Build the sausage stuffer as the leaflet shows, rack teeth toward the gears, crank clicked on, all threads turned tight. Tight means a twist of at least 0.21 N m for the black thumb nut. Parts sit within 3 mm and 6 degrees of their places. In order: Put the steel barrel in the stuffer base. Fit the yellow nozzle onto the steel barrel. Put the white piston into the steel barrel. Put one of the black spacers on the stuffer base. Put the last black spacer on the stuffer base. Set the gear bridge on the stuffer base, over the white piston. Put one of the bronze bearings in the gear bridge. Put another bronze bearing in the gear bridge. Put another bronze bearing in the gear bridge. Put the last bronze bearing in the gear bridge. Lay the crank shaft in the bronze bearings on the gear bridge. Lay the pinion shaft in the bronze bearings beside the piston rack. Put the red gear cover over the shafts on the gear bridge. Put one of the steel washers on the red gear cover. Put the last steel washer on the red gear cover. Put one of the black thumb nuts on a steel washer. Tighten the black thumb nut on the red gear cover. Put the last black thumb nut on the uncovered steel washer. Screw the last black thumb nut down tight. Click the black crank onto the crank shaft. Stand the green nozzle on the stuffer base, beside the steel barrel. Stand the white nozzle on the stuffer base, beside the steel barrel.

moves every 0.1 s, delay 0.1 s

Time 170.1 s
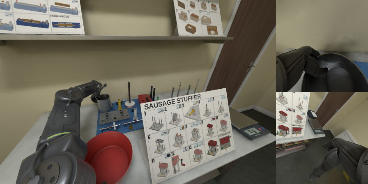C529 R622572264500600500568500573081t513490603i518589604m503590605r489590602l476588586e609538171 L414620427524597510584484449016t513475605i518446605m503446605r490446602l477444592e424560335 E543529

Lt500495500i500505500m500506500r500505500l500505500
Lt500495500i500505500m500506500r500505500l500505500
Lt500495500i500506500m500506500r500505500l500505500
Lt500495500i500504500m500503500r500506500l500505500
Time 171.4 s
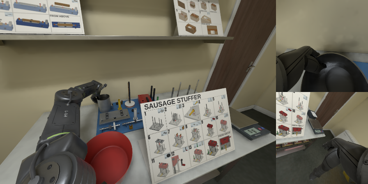C529 R622572264500600500568500573081t513490603i518589604m503590605r489590602l476588586e609538171 L414620427523597510585485449000t513463603i518455605m503455605r490461602l477459592e424560335 E543529

L498476499500501499500r500505497
L498471499
L498475498
hold
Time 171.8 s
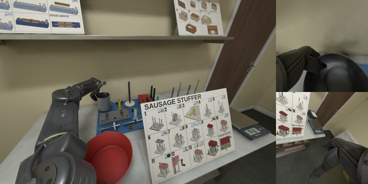C529 R623572264500600500568500573081t513490603i518589604m503590605r489590602l476588586e609538171 L413614427523597510584485448000t514464603i518454605m503455605r489462601l477459592e423559334 E543529

L499488497
hold
hold
hold
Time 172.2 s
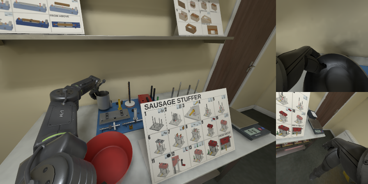C529 R623572264500600500568500573081t513490603i518589604m503590605r489590602l476588586e609538171 L413611427523597510584485448000t514464603i518454605m503455605r489462601l477459592e422558333 E543529

hold
hold
L501497498499500498500
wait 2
L505484500501499499500
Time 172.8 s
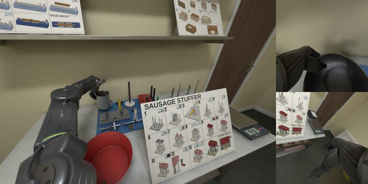C529 R623572264500600500568500573081t513490603i518589604m503590605r489590602l476588586e609538171 L413611427524597509584484448000t514464603i518454605m503455605r489462601l477459592e423558334 E543529

L510470503502499499500
L518452507504499499500t505462471r501503499
L526442509504500498500
L536439508503504498500
